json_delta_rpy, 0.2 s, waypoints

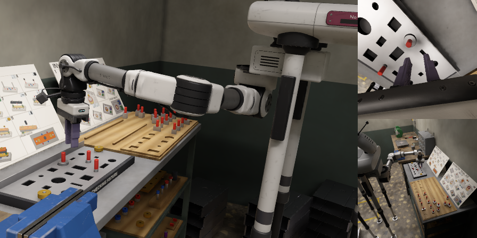R 665 363 947, 0 1 -100, 93 -37 0, 26. Camera -30 1107 1294, 42 -87 -25, -89 -45 9

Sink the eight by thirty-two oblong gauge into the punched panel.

{"arm": {"position": {"x": -1.6, "y": -52.4, "z": 3.0}, "rotation": {"roll": -0.5, "pitch": -0.1, "yaw": 0.0}, "grip": 0.28}}
